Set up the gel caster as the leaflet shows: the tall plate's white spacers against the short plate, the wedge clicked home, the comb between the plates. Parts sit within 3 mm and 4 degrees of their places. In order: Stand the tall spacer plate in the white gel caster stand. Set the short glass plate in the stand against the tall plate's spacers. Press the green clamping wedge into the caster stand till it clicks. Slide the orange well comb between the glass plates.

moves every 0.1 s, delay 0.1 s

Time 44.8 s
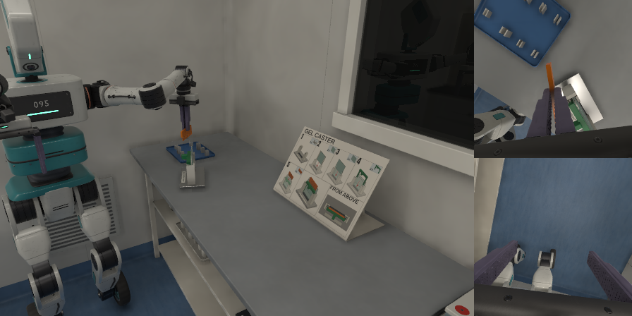C523 R341605471500600500422500437128e269548453 L441620631500600501597500476007e421564558

L512500446499482499500e467497466
L511500448499483499500e470505472
L509500459499486500500e477506480
L507500472499491500500e485503488
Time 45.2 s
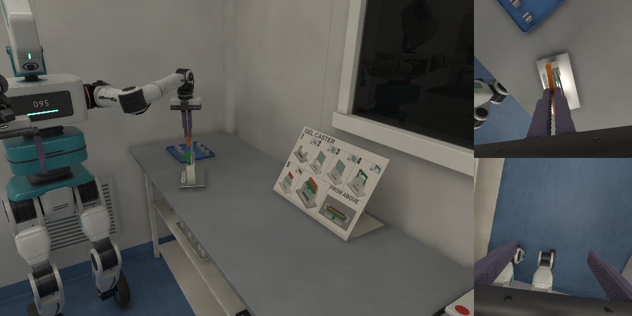C523 R341605471500600500422500437128e269548453 L446620607501600501600499502007e407564543

L504500486499495500500e493499495
Le499500499
hold
hold
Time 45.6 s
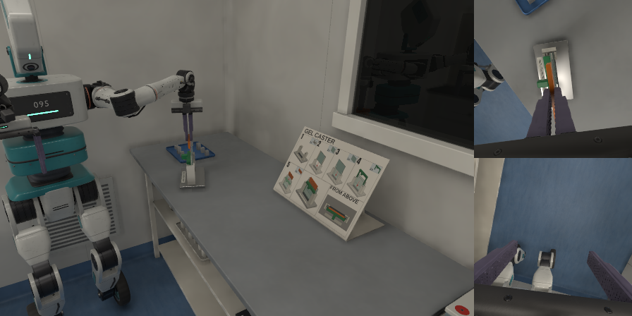C523 R341604471500600500422500437128e269548453 L448620599500600500599500511007e404565540

L500507500
L500513500
L502512501
L504508501
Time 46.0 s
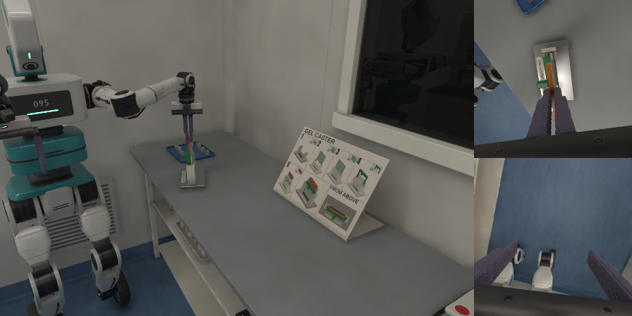C523 R341605471500600500422500437128e269548453 L448624599500600500599500511007e404567540

L504507501
L501508500
L501509500
L501510500
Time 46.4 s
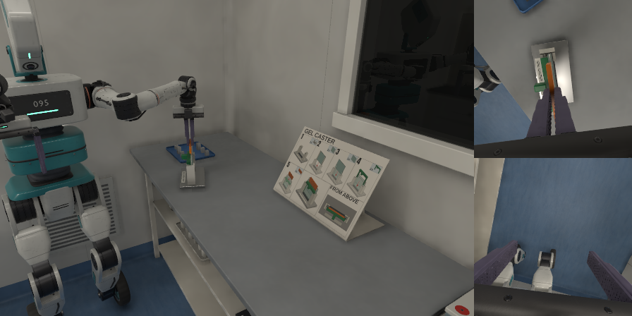C523 R341605471500600500422500437128e269548453 L449627600500600500599500511007e404569541

L500511500501500500500
L500511500
L500507500
hold
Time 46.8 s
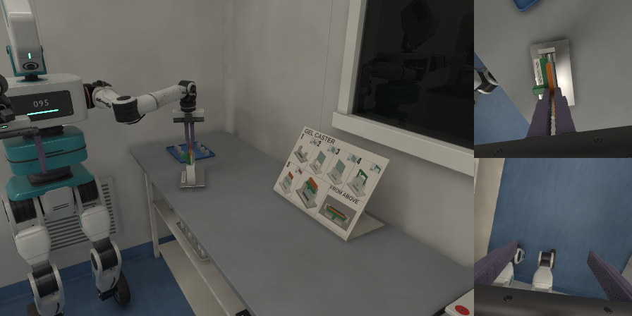C523 R341605471500600500422500437128e269548453 L449632600500600501599500511007e404571540

hold
L500501500500500500523
hold
hold
hold
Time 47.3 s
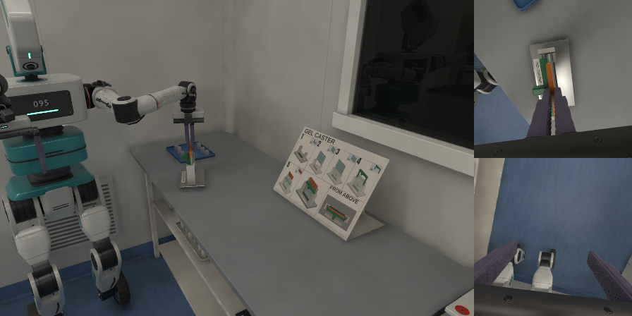C523 R341605471500600500422500437128e269548453 L449632600500600500599500511007e404571540

hold
hold
L500496500
L500489500
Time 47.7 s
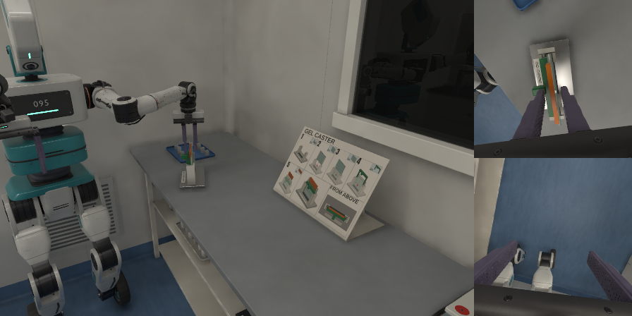C523 R341605471500600500422500437128e269548453 L449632600500600500599500511030e404572540

L500478500500500500540
L500467500500500500540
L500461500500500500540
L500460500500500500540e498467503
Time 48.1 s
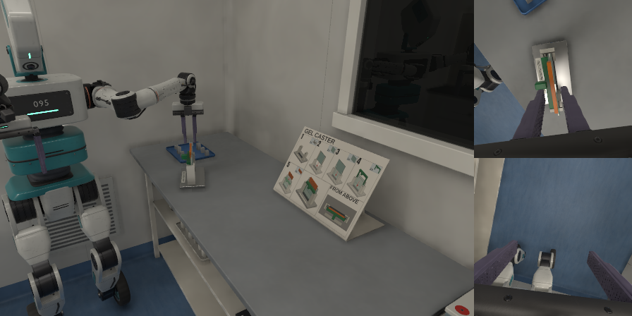C523 R341605471500600500422500437128e269548453 L449618600500600500599500511030e404564541

L500466500500500500540e496464504
L500475500500500500540
L500486500500500501540
L500495500500500501540
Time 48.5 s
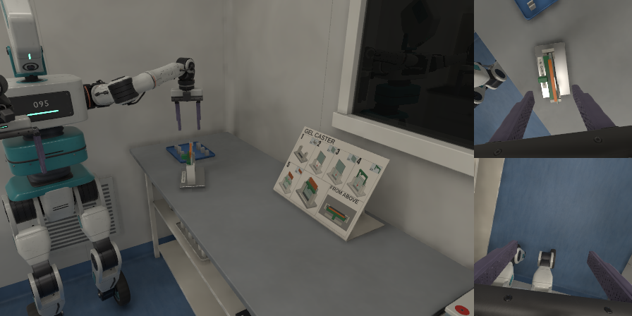C523 R341605471500600500422500437128e269548453 L449607600500600500599500511070e403554542

L501500500500500500540
L500500500500500500540
L500500500500500500533
hold
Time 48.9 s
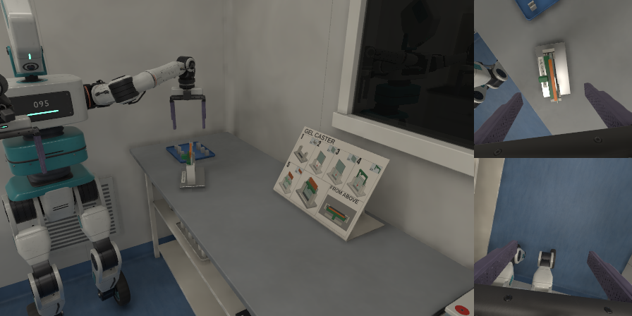C523 R341605471500600500422500437128e269548453 L449607600500600500599500511123e403554542

hold
hold
hold
hold
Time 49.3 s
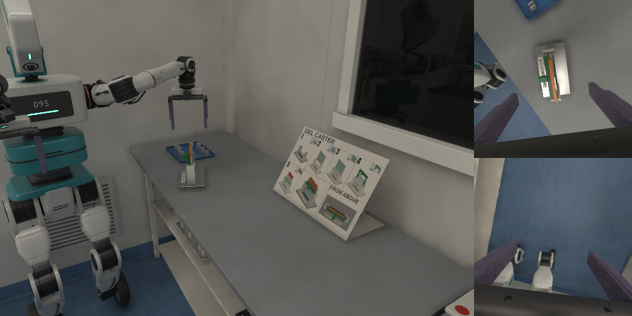C523 R341605471500600500422500437128e269548453 L449607600500600500599500511128e403554542

hold
hold
hold
hold
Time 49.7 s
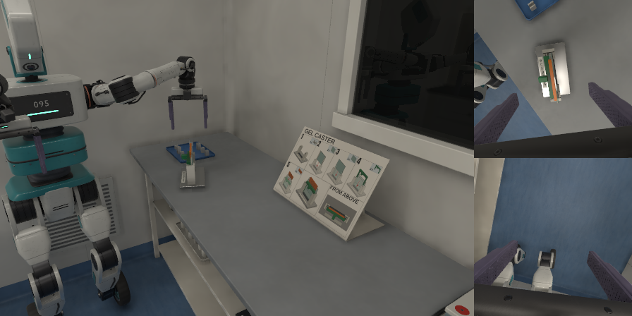C523 R341605471500600500422500437128e269548453 L449607600500600500599500511128e403554542

done
